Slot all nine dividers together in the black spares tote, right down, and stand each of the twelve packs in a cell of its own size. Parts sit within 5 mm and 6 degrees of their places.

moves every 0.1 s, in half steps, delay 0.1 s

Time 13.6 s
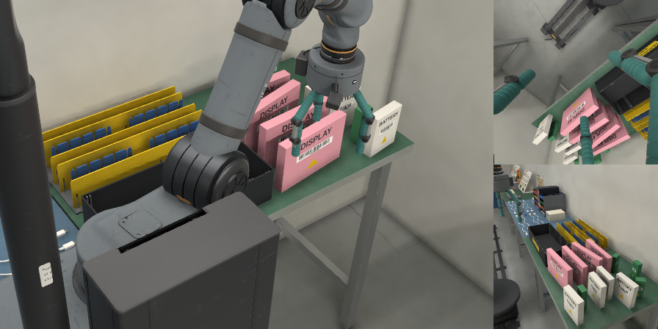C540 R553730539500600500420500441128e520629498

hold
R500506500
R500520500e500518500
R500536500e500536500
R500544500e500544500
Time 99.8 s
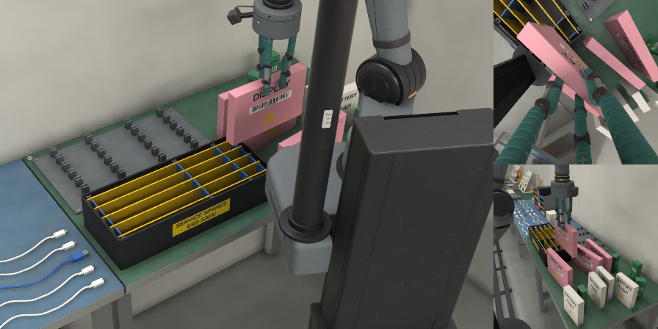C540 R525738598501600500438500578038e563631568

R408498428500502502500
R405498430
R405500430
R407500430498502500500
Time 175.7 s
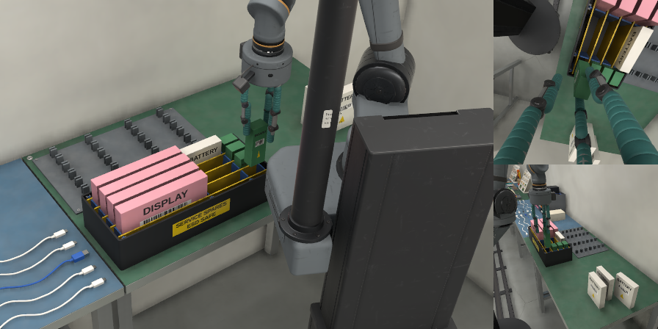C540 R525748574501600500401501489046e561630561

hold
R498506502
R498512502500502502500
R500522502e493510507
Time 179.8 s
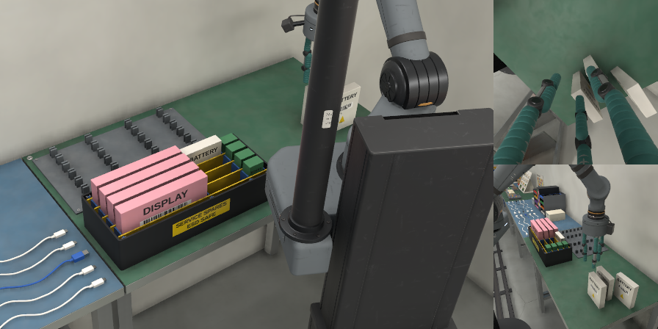C540 R565763645500600498434501575052e577651603

R528512556502516498500
R516512535502510498500
R507508518
hold
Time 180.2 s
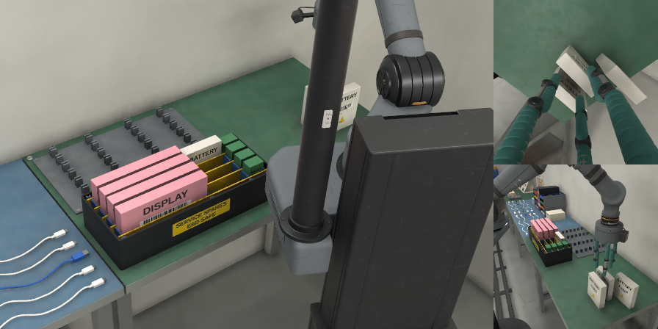C540 R569765654500600499441501581052e579656608

R500500500
hold
R500504500
R500518500502500500500
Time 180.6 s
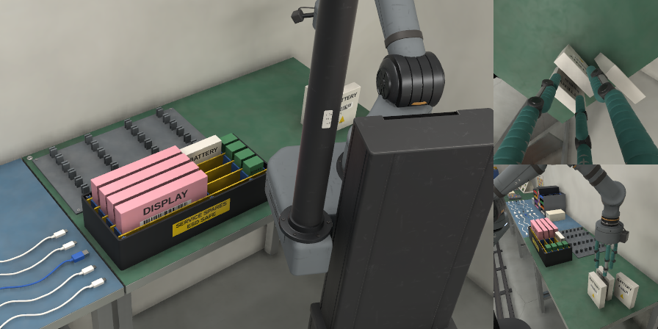C540 R569766654500600499441501581052e579656608

R502532498
R502534498
R500528500
R500516500
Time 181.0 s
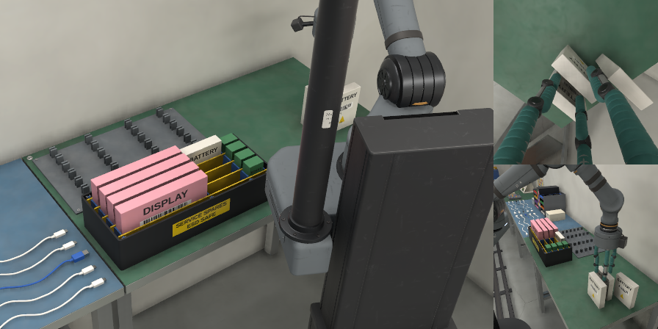C540 R569772654500600500441500581052e578660610

hold
hold
R500500500500502500476
hold
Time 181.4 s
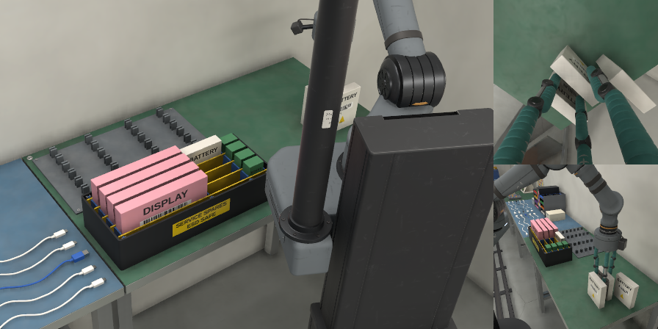C540 R569773654500600500441500581052e578660611

hold
hold
hold
hold
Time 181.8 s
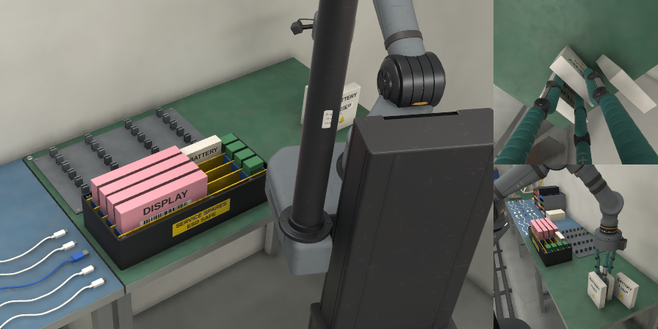C540 R569773654500600500441500581039e578660611

hold
hold
R498476498
R498450498
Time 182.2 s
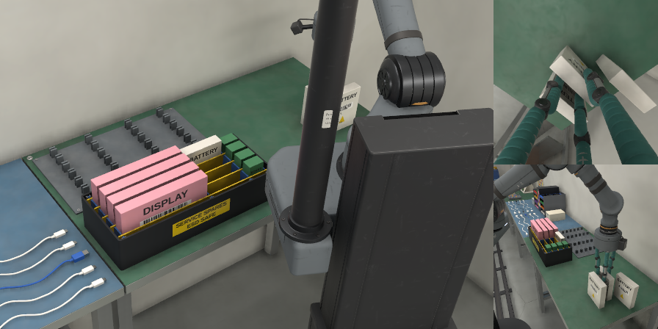C540 R569771654500600500442500581038e578659610

R495420493
R489400484
R477394471e500446445
R465400457
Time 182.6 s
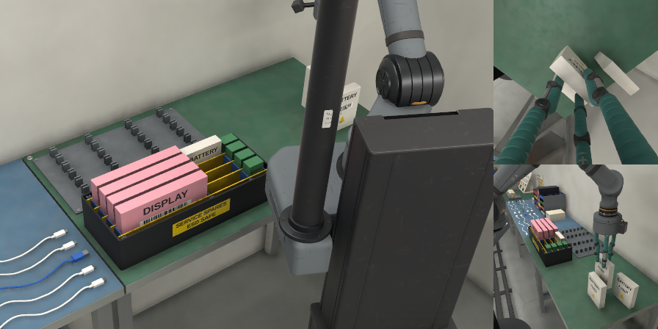C540 R567752650500600501441499581038e579648600

R452414440
R440430426498498500500
R432452416
R429468410
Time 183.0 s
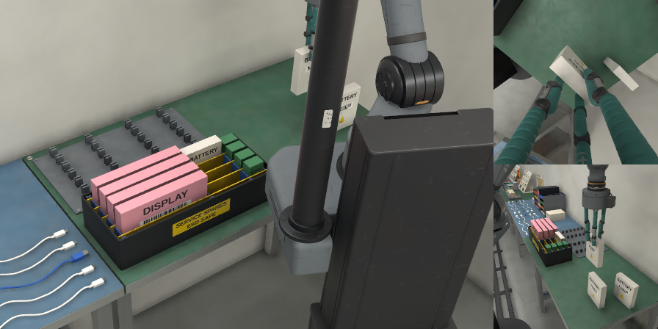C540 R555736636500600501441499581038e576637586

R428482407
R424492407
R424498407
R424500405
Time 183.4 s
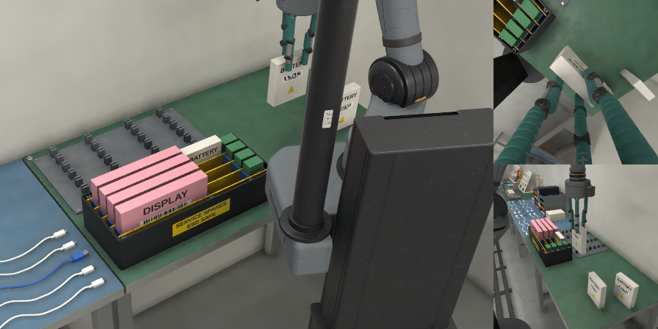C540 R539734616501600501441500581038e570632574

R426500405
R426500405
R426500407
R426502407
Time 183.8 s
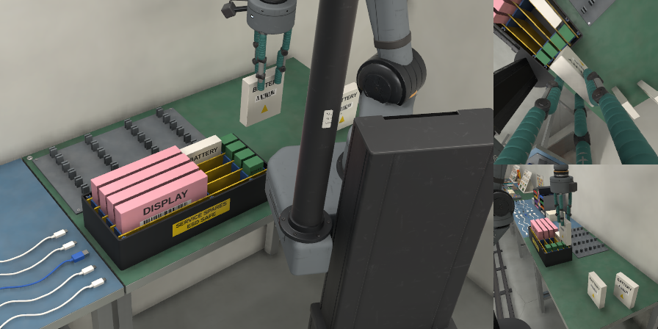C540 R523734596501600501441500581038e564630566

R427504409
R431504412
R441506424
R452508438
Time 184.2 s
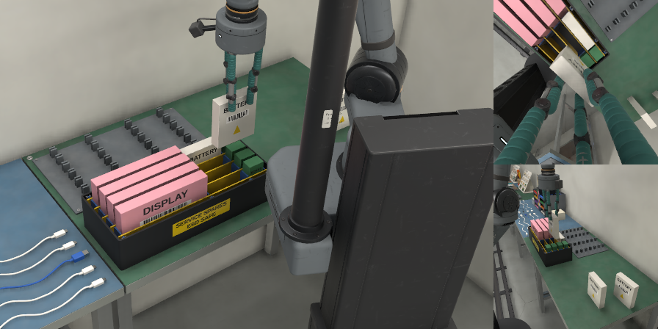C540 R508735577501600501441500581038e555630561

R467508457
R480510474
R492506488
R498502498
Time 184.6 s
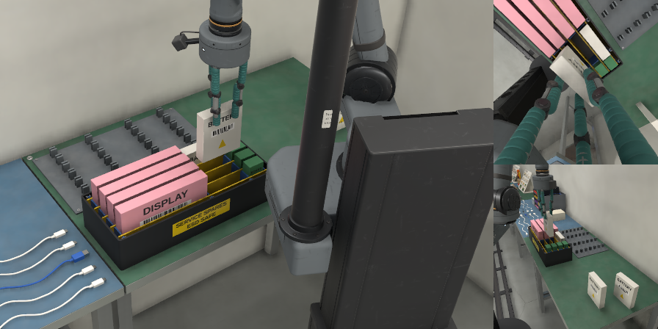C540 R503737571501600500441500581038e551631560

hold
hold
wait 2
R500504502
R500512502498498500500
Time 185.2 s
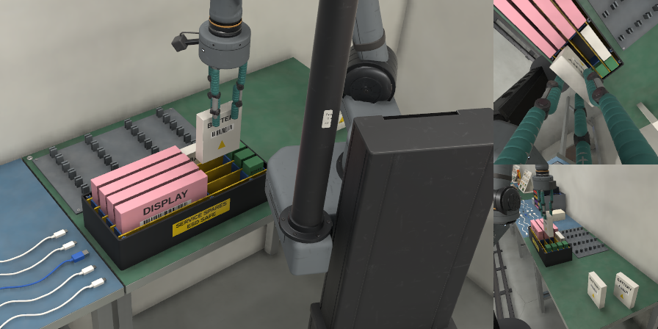C540 R503737571501600500441500581038e550631560

R500528502
R500542502
R498548500e480518509
R500548498
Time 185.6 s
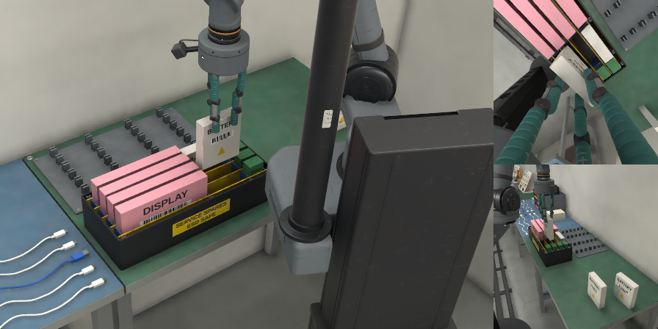C540 R503744571501600499440501580038e546634562

R502538498
R500530500
R498530500
R500536500
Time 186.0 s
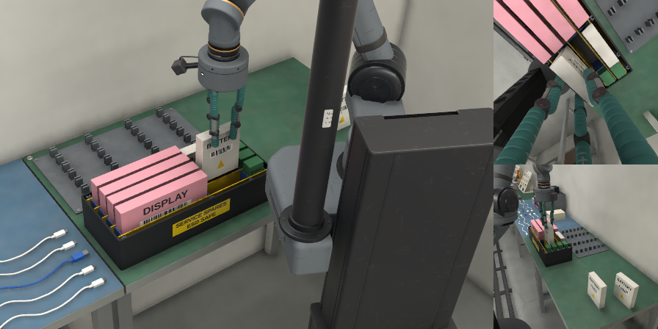C540 R503753571501600499440501580038e541637563

R502548500
R500558500
R500560500
R500554500
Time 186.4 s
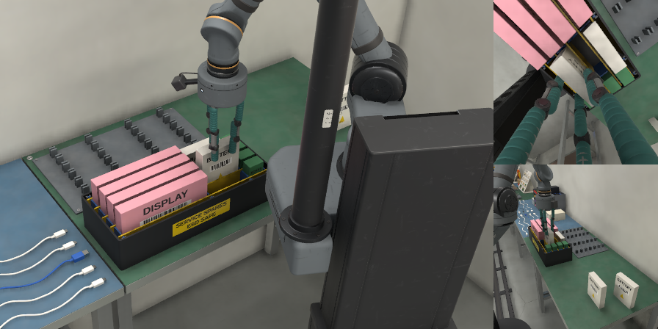C540 R503764571501600499440501580038e534642565

R500538500
R500524500
R500510500
hold
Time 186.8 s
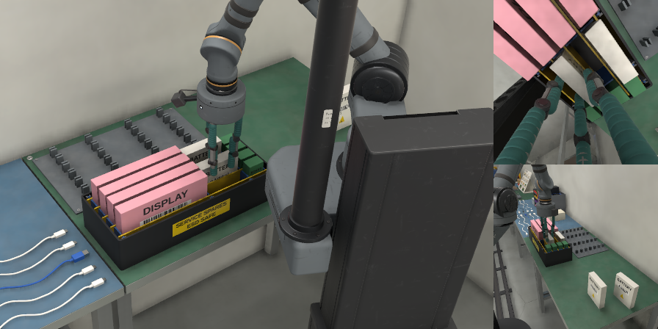C540 R503772571501600499440501580038e530646565

hold
R500500500500500500510
hold
hold
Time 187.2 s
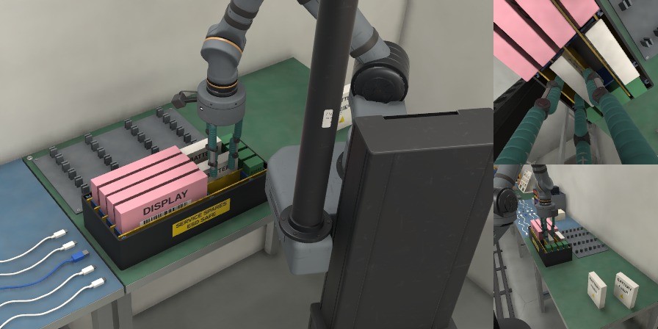C540 R503772571501600499440501580043e530646565

hold
hold
hold
R502480500
R505462505
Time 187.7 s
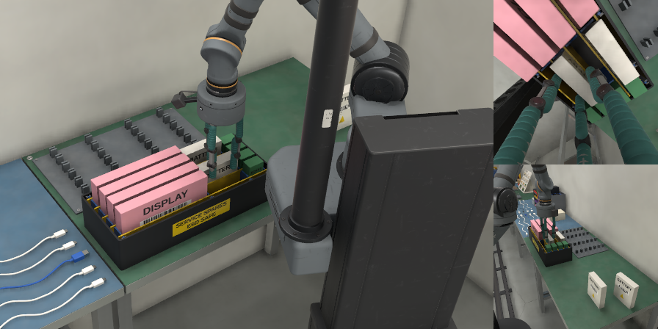C540 R503771571501600499440501580048e531645565

R526460523
R549470546500500500504
R569482568
R581490580
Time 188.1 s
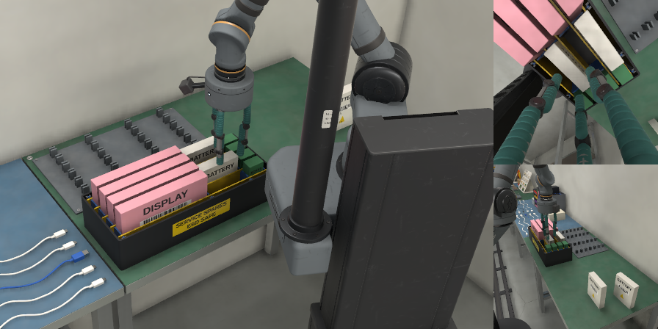C540 R510764578500600500440501580051e542640569

R584494583
R584498583500502498500
R584500583502502498500
R584500585
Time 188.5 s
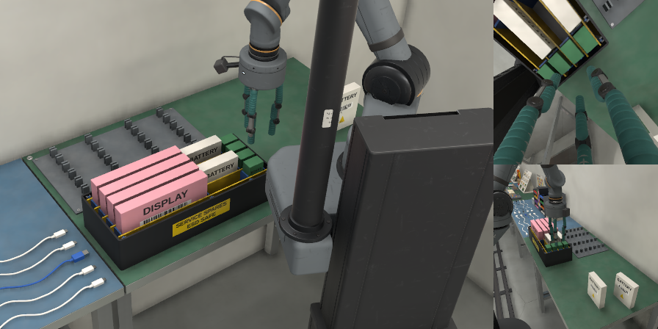C540 R528763596500600499441501581052e556639578

R586500585
R586500583
R584500583
R584500583
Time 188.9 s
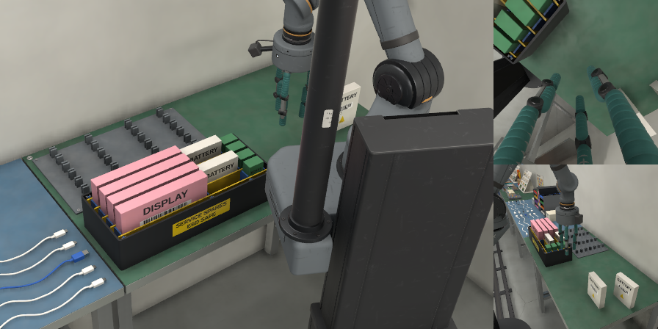C540 R547763613500600499441501581052e568641587

R584500583502502498500
R584502583
R582502582
R581504578
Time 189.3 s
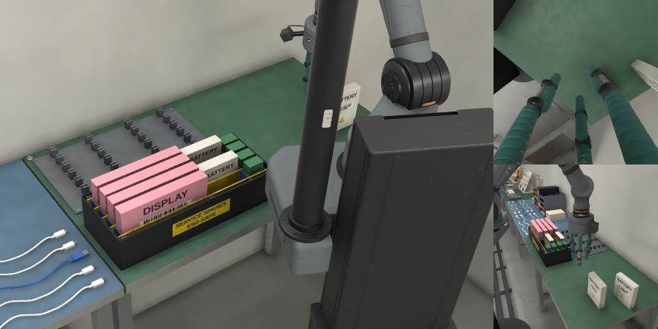C540 R565763631500600499441501581052e579645596

R569506568
R555508555
R538510537
R522512522
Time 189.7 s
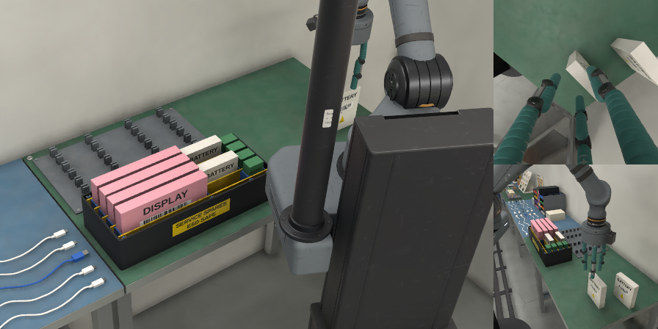C540 R579764645500600499441501581052e586651603

R510508510
hold
hold
hold
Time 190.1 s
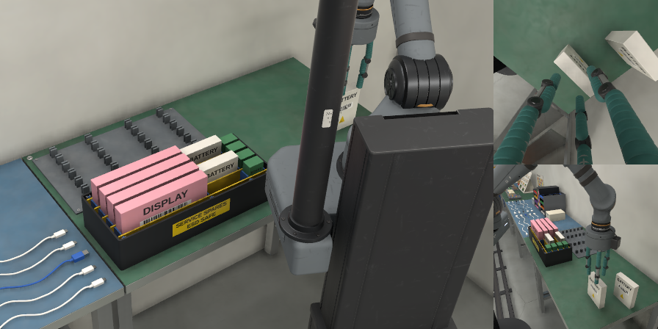C540 R581766646500600500441500581052e587652604

R498514502500502500500
R498526502
R498528500
R500522500
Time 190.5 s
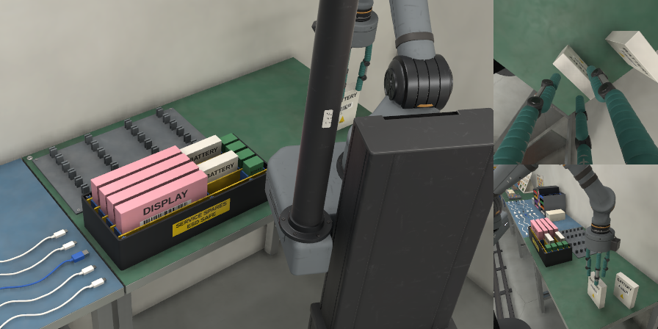C540 R581769647500600500442501582052e586654606

R500512498
hold
hold
R500500500500500500476
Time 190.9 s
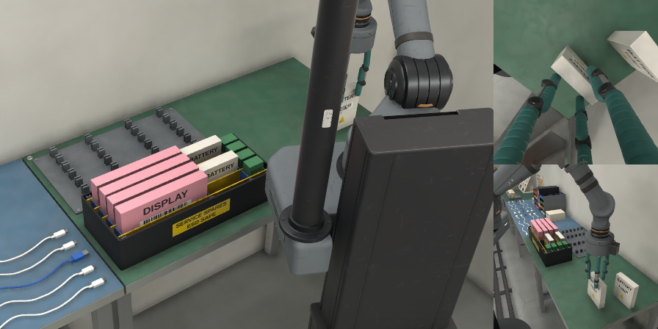C540 R581771646500600500442500582052e586655606

hold
hold
hold
hold
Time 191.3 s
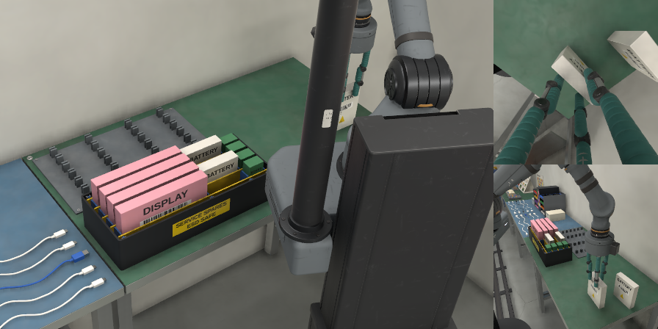C540 R581771646500600500442501582039e586655606

hold
hold
hold
R500476500
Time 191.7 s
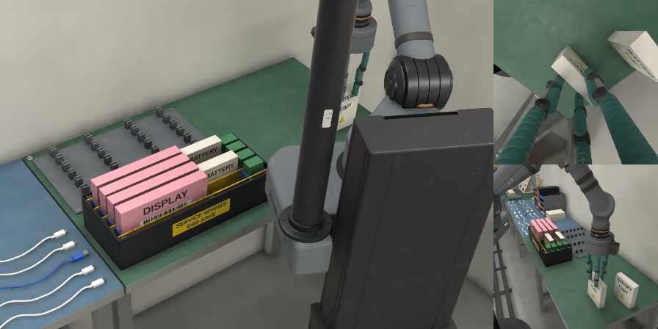C540 R581771646500600500442500582038e586655606

R498450500
R493420495
R484400487
R468394474
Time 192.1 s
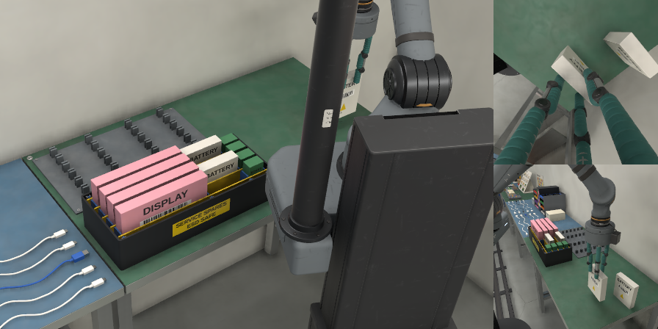C540 R580756645500600500442500582038e586646599

R454400461e487454437
R438416448
R426434438498498500500
R415454430
